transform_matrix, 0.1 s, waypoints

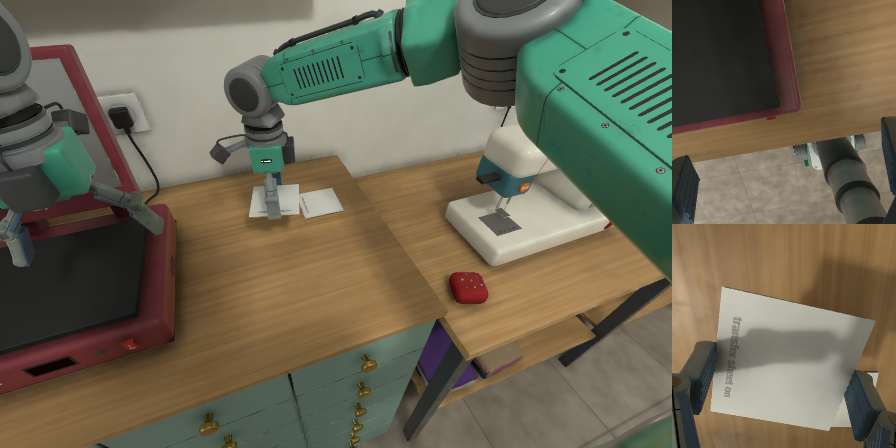R 616 -95 980, 1 0 -100, 96 -27 1, 89. L 462 145 1093, 0 0 -100, 0 -100 0, 116. Base. Head -21 43. Camera 122 -30 1364, 68 -27 -68, -36 -93 0
right matrix: 0.270 0.963 0.008 0.616 0.963 -0.270 0.000 -0.095 0.002 0.007 -1.000 0.980; gripper: 0.089
left matrix: 1.000 0.000 0.000 0.462 0.000 -1.000 -0.001 0.145 0.000 0.001 -1.000 1.093; gripper: 0.116
base: 0.000 0.000 0.000
head: -0.373 0.750

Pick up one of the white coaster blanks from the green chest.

right matrix: 0.425 0.905 -0.001 0.594 0.905 -0.425 0.002 -0.104 0.001 -0.002 -1.000 1.002; gripper: 0.060
left matrix: 1.000 0.000 -0.001 0.461 0.000 -1.000 0.001 0.144 -0.001 -0.001 -1.000 1.093
